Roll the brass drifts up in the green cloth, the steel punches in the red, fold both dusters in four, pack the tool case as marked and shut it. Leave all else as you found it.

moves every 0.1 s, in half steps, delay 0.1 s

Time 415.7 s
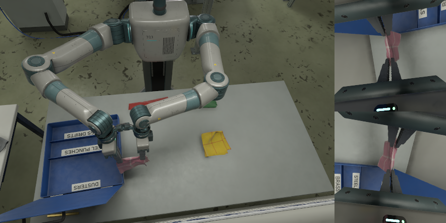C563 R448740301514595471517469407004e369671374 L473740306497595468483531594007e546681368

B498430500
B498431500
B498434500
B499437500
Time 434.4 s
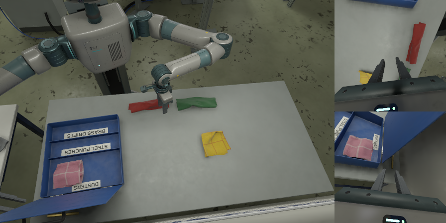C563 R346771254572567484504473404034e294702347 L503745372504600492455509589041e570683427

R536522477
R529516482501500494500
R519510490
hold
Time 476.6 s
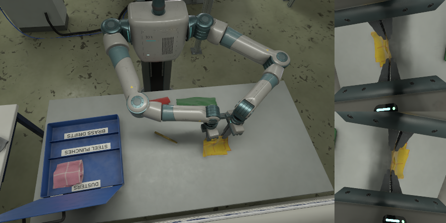C563 R568776342514598489519487403003e474711361 L590776346490598485481513597004e648705424

R487428482496500500500 L489430482497500498500e492466482
R478430481e489452491 L481430480e489470478
R469434478496500500500e476456489 L471434479497500498500e484474468
R448442473496500500500 L450440474496500500500e473478455
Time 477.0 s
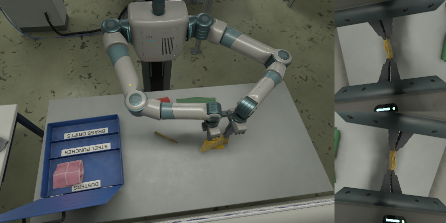C563 R567765339514598488519485403003e472704360 L589765343490598483481515597004e647701422

R429450472 L430450470496500500500
R412462469496500500500 L415462468496500500500
R403470469 L405472470497500498500
R398476468496500500500 L400478469495500497500
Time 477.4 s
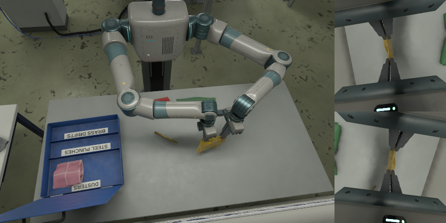C563 R557758335515598486519483403003e461701356 L579758339490598481481517597004e641698413

R397478470 L400480469
R397480472496500500500 L399480471494500499500
R397482472 L399480471
R397482472496500500500 L399480471496500500500e436486434
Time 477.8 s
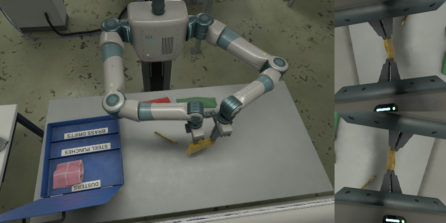C563 R542755330515597484519481404003e446701353 L564755334491597479481519596004e632697403

R397482470 L399482471496500500500
R397480470496500500500e410490498 L399482471496500500500
R397480470 L399482471494500499500
R397480472496502500500 L400482469
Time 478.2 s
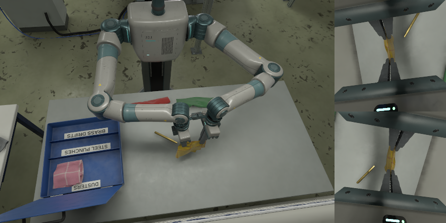C563 R527753325516597482519479404003e432700353 L549753329491597477481521596004e622695393

R397482472496502500500 L399482471494500499500
R397480472 L399482471
R397480470496500500500 L399482471
R397480470 L400482469496500500500
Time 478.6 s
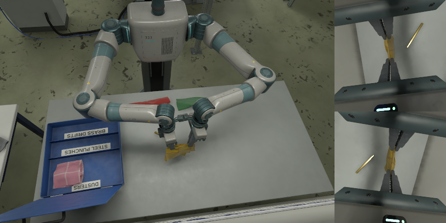C563 R512750320516597479518477404003e418699354 L534750324491596475481523595004e610693385

R397482470495500502500 L400482469494500499500e410484452
R399482471 L400482469
R399482471495500502500 L402482470495500497500
R399480471e420492524 L401482472494500499500
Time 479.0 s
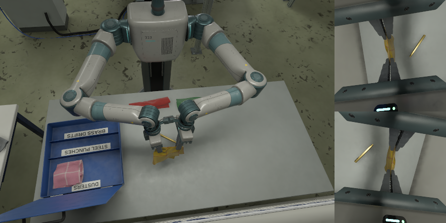C563 R496748316516596477518475405003e405698357 L519748320491596473481525595004e597691378

R399480471496500500500e421492527 L401482472
R399480471 L402482470494500499500
R399480471496502500500 L402482470
R399482471496502500500 L402482470494500499500
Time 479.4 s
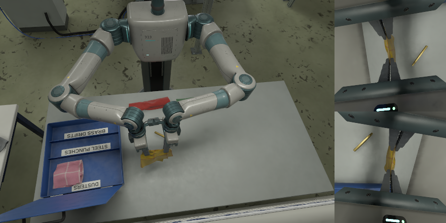C563 R481745311516596476518473405003e393697362 L503745315492595471482527594004e582689373

R400482469 L402482470
R402480470496500500500 L402482470494500499500
R404480471495500502500 L406482471
R417482477 L420484476494500499500
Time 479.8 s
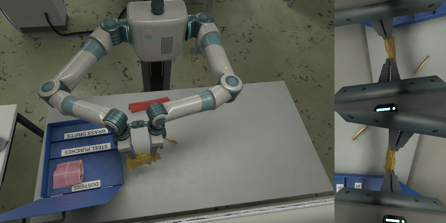C563 R466743306517595474518471406003e382697367 L488743310492595469482529594004e567687370

R436486483496500500500 L437486481
R460490489 L463490488
hold
hold
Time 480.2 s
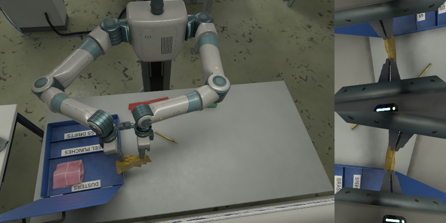C563 R456741303517595472518469406003e377697370 L478741307493594468482531593004e558686369

R499496502499500502500
hold
hold
hold
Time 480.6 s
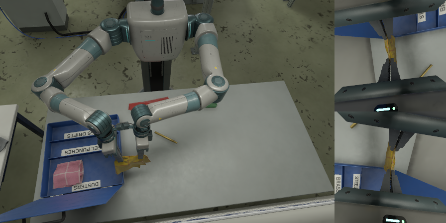C563 R456741303516595472518469407003e377697370 L478741307492594467482531593004e558686369

B500496500
B500485499
B500471498
B500457497
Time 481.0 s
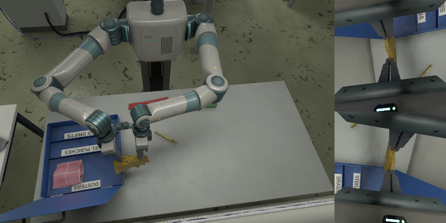C563 R453740303516595472518469407003e371697370 L475741307492594467482531593004e552686368

B500448496
B500443496
B500443496
B500448496
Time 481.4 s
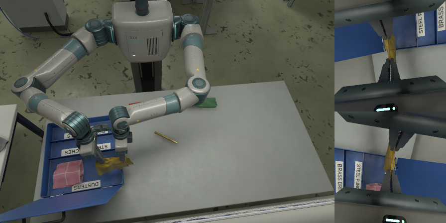C563 R428741300516595472517469406003e348697368 L450741304492594467483531594004e528686365

B500458496
B500471497
B500485499
hold
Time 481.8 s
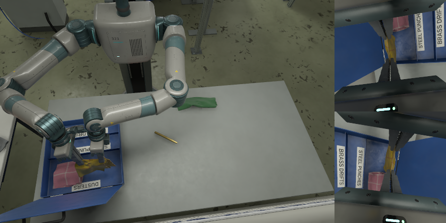C563 R410741299516595472516469406003e334697367 L432741302492594467484531594004e515686363

hold
hold
hold
hold
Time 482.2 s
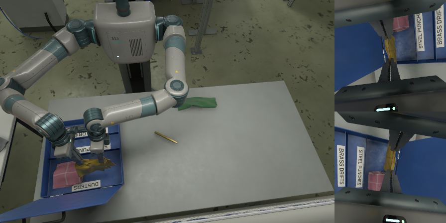C563 R412740299515595472516469406003e334697367 L434741302491594467484531594004e515686363

hold
hold
hold
hold
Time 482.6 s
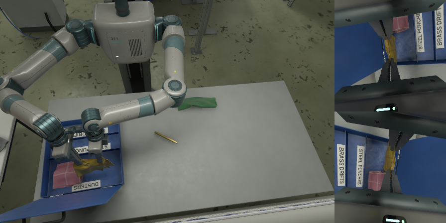C563 R410741299516595472516469406003e334697367 L433741302492594467484531594004e514686363

hold
hold
hold
R501498503 L503498504500500500500
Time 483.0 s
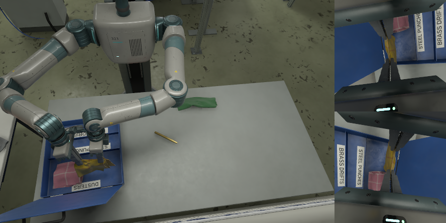C563 R411741299516595472516469406003e334697367 L433741302492594467484531594004e514686363

hold
R503502499 L503502499
R502508492497500501500 L502508492497500501500
R501518482496498500500 L501520482496498500500
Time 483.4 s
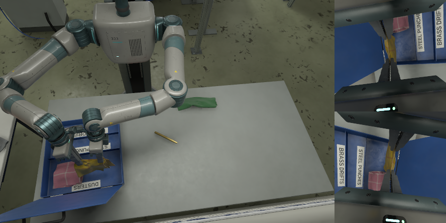C563 R411741299516595472516469406003e334697367 L433741302491594468484531594004e514687363

R499530472494498499500 L499530472494498499500
R501538466494498499500 L501538466492498498500
R501542462491498500500 L500542463492498498500
R503544463491498500500 L500546463491498500500
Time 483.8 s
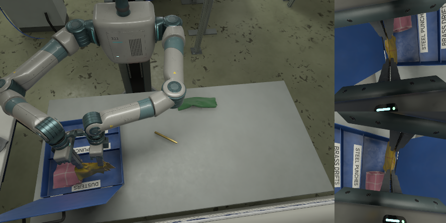C563 R411746294516594470517467407003e335700367 L433746298492593465483533593004e512690363

R503548465491498500500 L502548467491498500500
R503552470491498500500 L504552472491498500500
R505554475491500500500 L505554475491500500500
R505554478491500500500 L505554478491500500500
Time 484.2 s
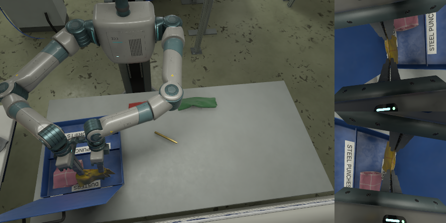C563 R411753289517593466518463409003e336705366 L433754292493592462482537591004e511695362

R505552478491500500500 L506552476491500500500
R506546476 L506548476492500498500
R507538474494500499500 L507538474492500498500
R507530474494500499500 L507530474
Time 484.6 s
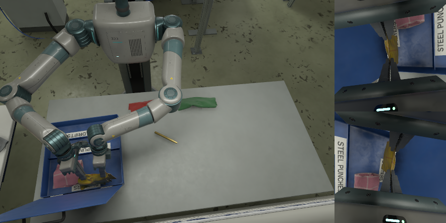C563 R412761285517591463517460410003e337709366 L433762288493591458483540590004e510700362

R507524474492500498500 L507526474493500501500
R505522478491500500500 L507524479493500501500e488516500
R503524486 L505524487493500501500e491514500
R502524497493500501500 L504524497494500499500
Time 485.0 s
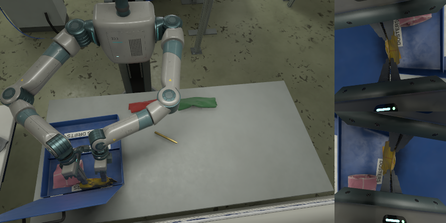C563 R412766281518590460517457411003e338711366 L434766284494589455483543589004e509702363

R502526508 L502526508494500499500
R499522518494500499500 L499524518494500499500
R496520528 L499522527
R494518536494500499500 L497520535496500500500
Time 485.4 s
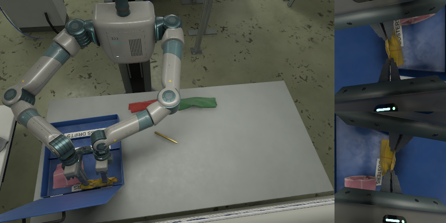C563 R412770281518589457517454413003e336714367 L434771285494588453483546587004e510705363

R495516538494500499500e473508519 L496516539494500499500
R495518541 L495518541
R494520540496500500500 L495518541494500499500
R495520541496500500500 L495520541
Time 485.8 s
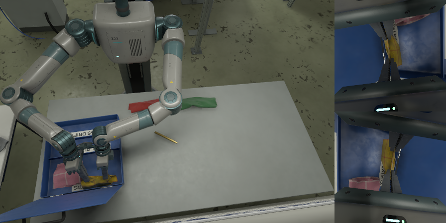C563 R411773287518587455517452414003e332716371 L433774290494587450483548586004e513706363

R494522540496500500500 L494522540496500500500
R495522541496500500500 L494524540496500500500
R495524541496500500500 L494524540496500500500
R494524540496500500500 L496524539496500500500
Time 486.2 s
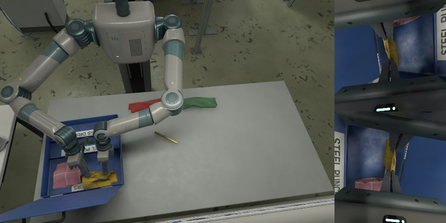C563 R410777292518586453517450415003e328718374 L432777296494585448483550585004e514709363

R495522538 L496522537
R497520535 L497522535496500500500e497512501
R496522532498498499500 L496522532
R496522532 L496522532
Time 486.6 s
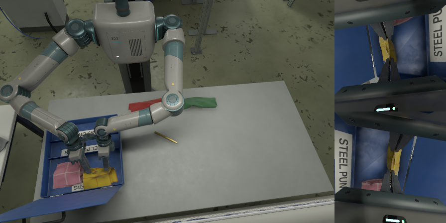C563 R409781298518585451517449416003e325720377 L431781301494584447484552584004e515711363

R497520530497500498500 L497522530
R496520532 L497522530498500499500
R497520530497500501500 L497522530
R497520530497500501500 L497522530
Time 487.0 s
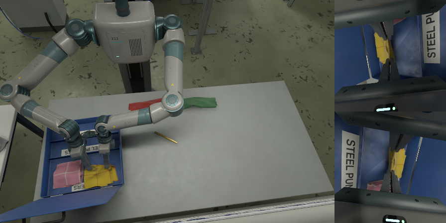C563 R408784302519585450516447417003e323722380 L430785305495584446484553583004e515713364

R497522530 L497522530497500501500
R496522532 L497522530
R495522529497500501500 L497522530496500500500
R496520528 L498520529
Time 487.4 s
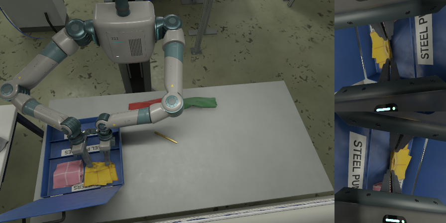C563 R408788306519584450517447417003e321724382 L429788310494583445484554583004e515716364

R496516523 L498516524
R497510517498500499500 L499510518
R500504512
hold
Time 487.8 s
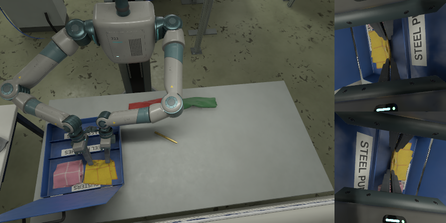C563 R407790309519584449517446418003e320725384 L429791313495583444484555582004e515718364

hold
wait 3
R503498502 L503498502
L505498503
hold
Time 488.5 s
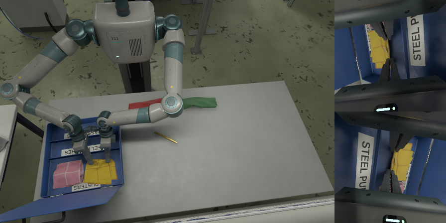C563 R407791310519584449517446418003e320726384 L429791313495583444484554582004e515718364

hold
R503498504
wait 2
R503490499 L503492499
R503482495502500501500 L503484495502500501500
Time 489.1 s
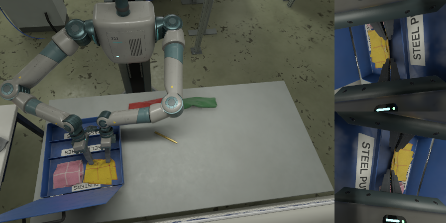C563 R407791310519584449517446418003e320726384 L429791313495583444484554582004e515718364

R503472490504500500500 L506474490504500500500
R505464487508500502500 L505466487508498502500
R504460484508500502500 L506460485509498500500
R505456482510500503500 L505456482509500500500
